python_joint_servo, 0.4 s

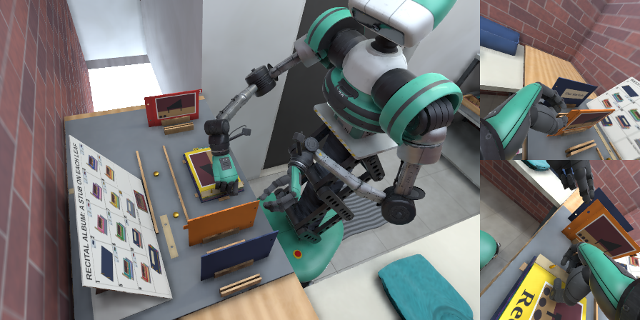R joints 47 17 -54 77 71 -70 -53, 479 32 38, 3 0 -100, -3 100 0, 17, tips 17 24 106, 17 69 108, 6 43 73, -10 41 62, -22 40 57. L joints -1 24 -43 128 -56 -96 147, 421 183 150, 91 0 -42, 0 -100 0, 13, tips 14 -33 124, 24 -60 125, 7 -60 125, -10 -40 66, -21 -39 59. Torso joints 323. Base. Camera 750 581 868, -33 -59 -74, -92 37 11
right.servo_j([0.824, 0.295, -0.934, 1.346, 1.234, -1.215, -0.919])
right.gripper.move(0.017)
right.move_thumb(0.017, 0.024, 0.106)
right.move_index(0.017, 0.069, 0.108)
right.move_middle(0.006, 0.043, 0.073)
right.move_ring(-0.010, 0.041, 0.062)
right.move_little(-0.022, 0.040, 0.057)
left.servo_j([-0.014, 0.418, -0.742, 2.235, -0.980, -1.680, 2.573])
left.gripper.move(0.013)
left.move_thumb(0.014, -0.033, 0.124)
left.move_index(0.024, -0.060, 0.125)
left.move_middle(0.007, -0.060, 0.125)
left.move_ring(-0.010, -0.040, 0.066)
left.move_little(-0.021, -0.039, 0.059)
torso.move(0.323)
base.move(0.000, 0.000, 0.000)

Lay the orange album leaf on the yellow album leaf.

right.servo_j([0.880, 0.315, -0.903, 1.440, 1.251, -1.304, -0.828])
right.move_thumb(0.018, 0.024, 0.107)
right.move_index(0.018, 0.069, 0.107)
right.move_ring(-0.010, 0.041, 0.065)
right.move_little(-0.021, 0.040, 0.059)
left.gripper.move(0.012)
